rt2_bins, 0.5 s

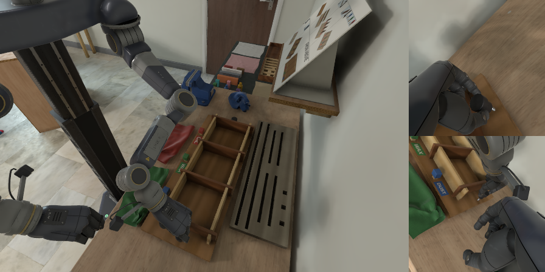R 393 -234 162, 4 4 -100, 67 74 5, 22, tips 15 21 124, 15 73 126, 6 43 74, -10 41 66, -22 39 59. L 570 -87 73, 12 2 -99, -98 -12 -12, 13, tips 15 -27 124, 15 -66 125, 6 -45 63, -10 -43 56, -22 -41 51. Base. Camera 738 -192 720, -41 54 -74, 79 62 1

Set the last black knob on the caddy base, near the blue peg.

0 128 128 128 128 128 128 194 128 128 128 128 128 128 128 128 128 128 128 128 128 128 128 129 127 124 132 128 128 255 128 128 128 128 128 128 128 128 128 128 128 128 128 128 128 128 128 128
